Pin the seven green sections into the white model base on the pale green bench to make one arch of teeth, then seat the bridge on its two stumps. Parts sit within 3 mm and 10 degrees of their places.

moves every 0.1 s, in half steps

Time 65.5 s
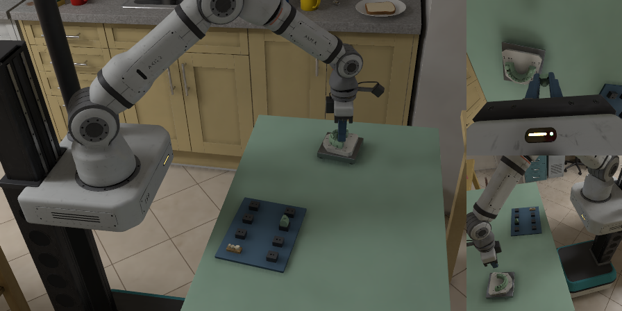C537 R560721557500600500482500402017e484608538

R553502585502542499500
R543502570502532499500
R535504557500522500500
R526508539
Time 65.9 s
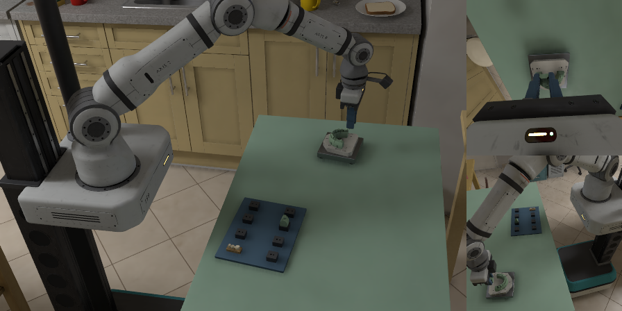C537 R569722571500600499462499408017e489619546

R517512525
R506508513502500499500
R503500505
R500498500
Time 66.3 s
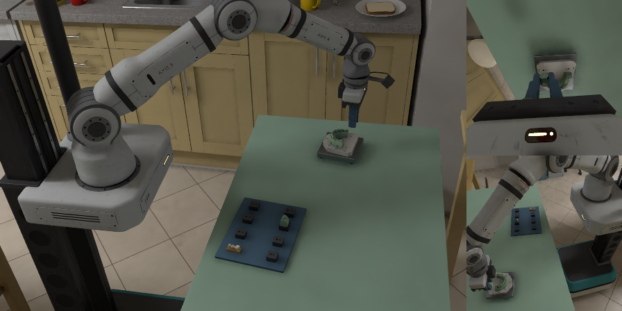C537 R570723574500600500462500408017e491623548

hold
R499502498
R500514500
R502528499
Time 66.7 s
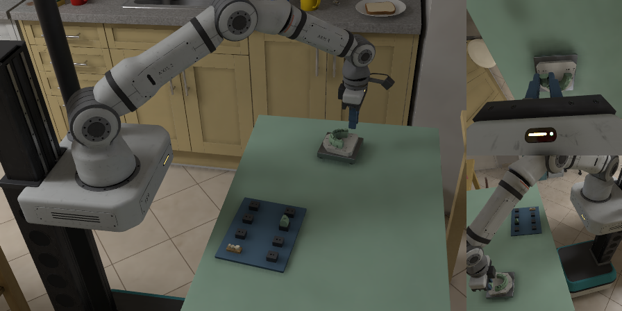C537 R570725574500600500462500408017e491623548

R502532499
R502526499500502500500
R500514500
hold
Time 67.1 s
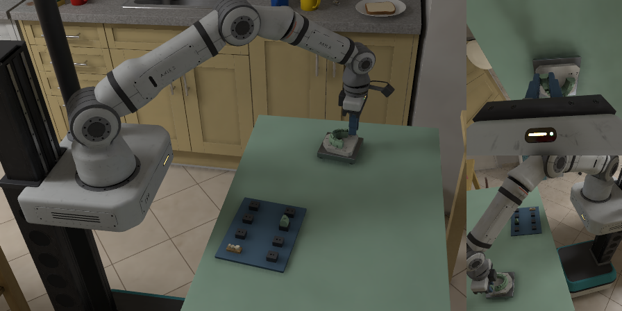C537 R571729574500600500461500408017e492627548

hold
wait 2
R497500499
R496502500
R496506502
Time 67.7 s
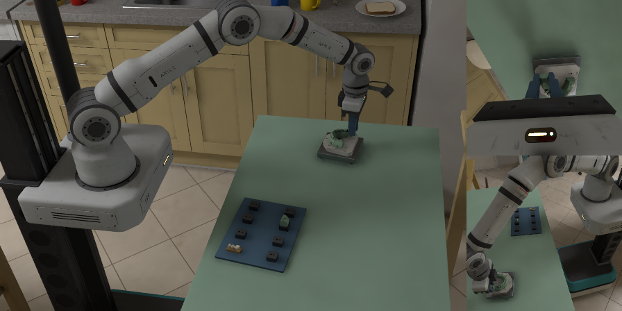C537 R570730573500600500461500408017e492626548

R498508501
R500510500
R500510500
R500512500
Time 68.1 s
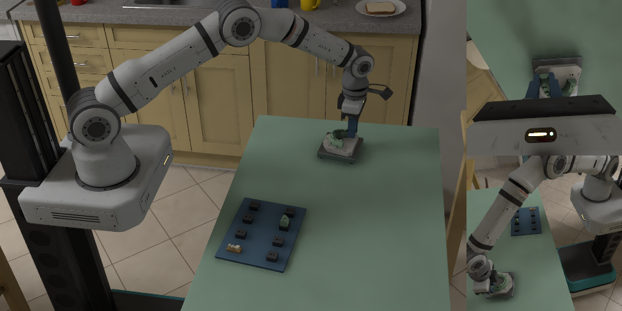C537 R570732574500600500461500408017e493627548

R500512500
R500510500
R500506500
R500500500
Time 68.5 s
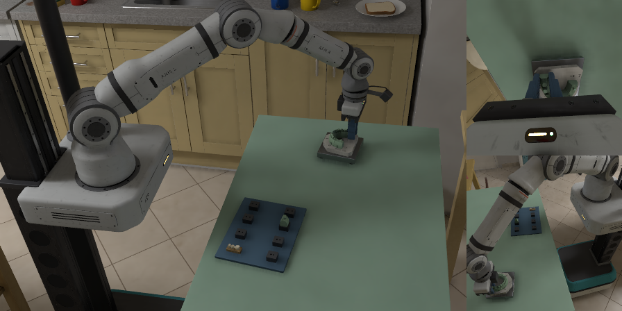C537 R570733574500600500461500408017e493628549

hold
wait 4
R500500500500500500515
R500500500500500500509
hold
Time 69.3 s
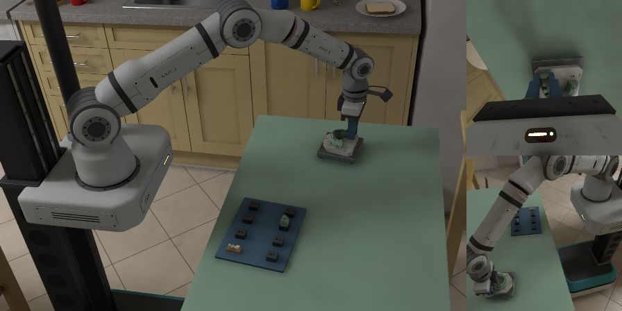C537 R570733574500600500461500408017e493628549

hold
hold
hold
R500490500
R500470500
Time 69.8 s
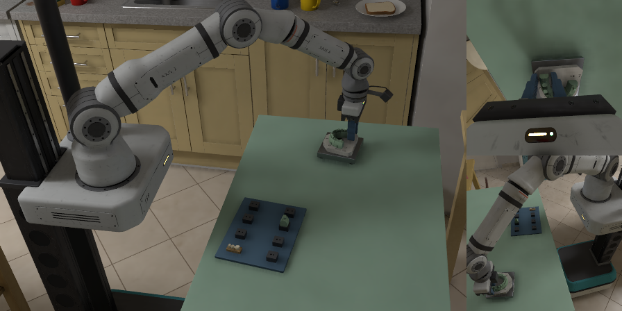C537 R570733574500600500461500408026e493628548

R493456490
R476456469500504500500
R458466443500512500500
R445480420500526500500
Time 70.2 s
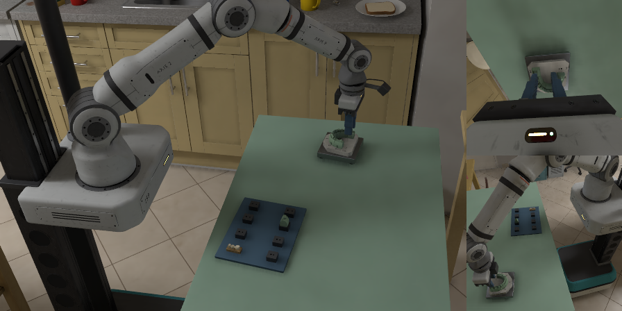C537 R566725568500600500458500409026e489618545

R435492405500540500500
R431500400500550500500
R428500399499556503500
R428498399499560503500
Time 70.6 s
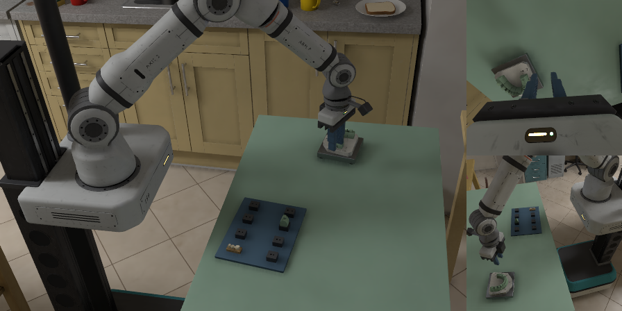C537 R554724550501600500434501425026e482605534

R430498399498560501500
R429500397500560500500
R427500398500558500500
R428500399501558502500
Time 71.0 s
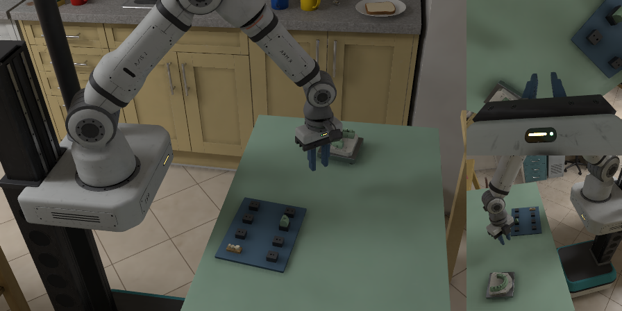C537 R538724526501600500407501464026e475595523

R431500400499558503500
R431500400498560501500
R433500404498558501500
R439502412500556500500
